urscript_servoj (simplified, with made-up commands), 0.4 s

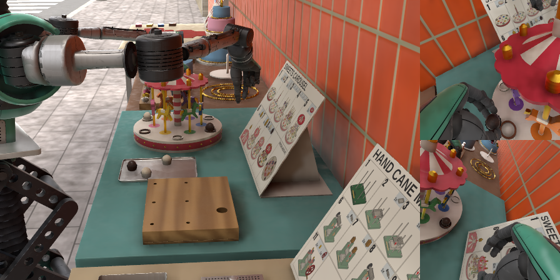R joints 100 46 -94 75 102 -53 -15, 638 -201 163, 0 0 -100, 76 65 0, 31, tips 15 24 125, 24 70 126, 6 70 126, -10 40 66, -22 39 59. L joints 89 28 -93 36 131 -62 -39, 659 186 82, -23 -25 -94, -75 66 0, 22, tips 15 -29 125, 24 -66 126, 6 -66 125, -10 -41 61, -22 -40 55. Torso joints 261. Base. Camera -222 -1306 573, 52 77 -37, 83 -56 -1
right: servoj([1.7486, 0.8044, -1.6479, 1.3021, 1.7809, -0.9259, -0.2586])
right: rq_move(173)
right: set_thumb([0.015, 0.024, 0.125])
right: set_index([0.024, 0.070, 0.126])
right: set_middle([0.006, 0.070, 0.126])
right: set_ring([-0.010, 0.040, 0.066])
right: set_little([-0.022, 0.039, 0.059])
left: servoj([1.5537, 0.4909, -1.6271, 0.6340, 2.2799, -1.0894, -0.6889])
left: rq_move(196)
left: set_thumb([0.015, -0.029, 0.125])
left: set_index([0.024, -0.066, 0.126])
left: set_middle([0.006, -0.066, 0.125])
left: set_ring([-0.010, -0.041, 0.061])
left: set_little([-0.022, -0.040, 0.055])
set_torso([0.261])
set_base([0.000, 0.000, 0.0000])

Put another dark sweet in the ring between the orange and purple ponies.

right: servoj([1.7490, 0.8045, -1.6481, 1.3027, 1.7805, -0.9260, -0.2578])
right: set_index([0.024, 0.071, 0.126])
right: set_middle([0.007, 0.070, 0.126])
right: set_little([-0.021, 0.039, 0.058])
left: servoj([1.5060, 0.5296, -1.6281, 0.7524, 2.2454, -0.9836, -0.6357])
left: rq_move(235)
left: set_thumb([0.015, -0.034, 0.123])
left: set_index([0.023, -0.064, 0.125])
left: set_middle([0.006, -0.063, 0.124])
left: set_little([-0.021, -0.040, 0.056])
set_base([0.000, 0.000, -0.0002])
